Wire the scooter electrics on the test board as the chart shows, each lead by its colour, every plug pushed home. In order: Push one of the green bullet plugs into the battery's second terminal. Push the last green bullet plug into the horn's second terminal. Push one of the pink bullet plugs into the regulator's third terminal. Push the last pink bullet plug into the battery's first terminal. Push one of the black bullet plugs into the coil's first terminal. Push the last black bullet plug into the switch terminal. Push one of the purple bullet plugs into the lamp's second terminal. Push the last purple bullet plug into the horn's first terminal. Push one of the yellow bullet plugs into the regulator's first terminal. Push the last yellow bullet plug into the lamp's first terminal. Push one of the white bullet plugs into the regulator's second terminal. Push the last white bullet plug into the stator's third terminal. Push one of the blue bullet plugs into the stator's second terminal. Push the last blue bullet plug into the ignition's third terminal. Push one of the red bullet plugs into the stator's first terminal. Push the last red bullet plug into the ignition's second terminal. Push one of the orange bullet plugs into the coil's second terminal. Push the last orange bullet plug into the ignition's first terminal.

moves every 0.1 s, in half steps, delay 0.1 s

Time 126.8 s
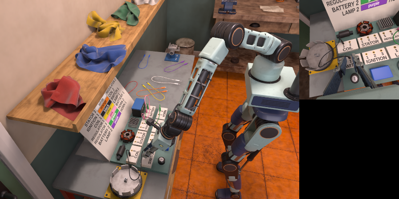C542 R492709399451586513524499597022e570587439

R533414546502496484500
R541428581506494477509e510432591
R541456606507490472500
R541482619508488468517
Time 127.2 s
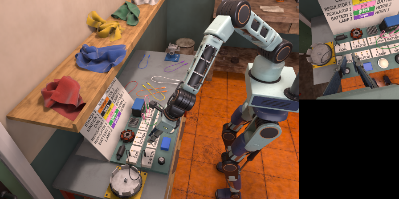C542 R499692411461591513520495598027e573572455

R538498624509488466500
R535506624512488466500
R535512627513486467500e486504576
R534516626515486468500
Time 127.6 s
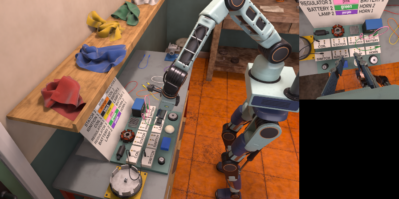C542 R507692438481597517508484598040e572569473

R534518628515486468500
R534518626515486468500
R534520626516484470500
R532522624518484471500e485522542
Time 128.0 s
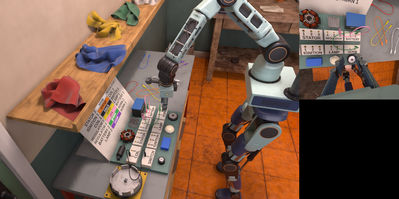C542 R514696465501596526492474596040e570572484

R531522623519482472500e485526539
R531522623519482472500e485526532
R531524623521482473500e485526526
R531524623520482475500e484528523
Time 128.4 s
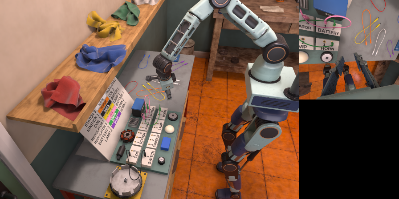C542 R520700492516590541473464589040e566577492

R532526622521482476500e486530522
R535526621521482476500e484532520
R539528619520484475500e483534522
R541528619515488474500e487536530
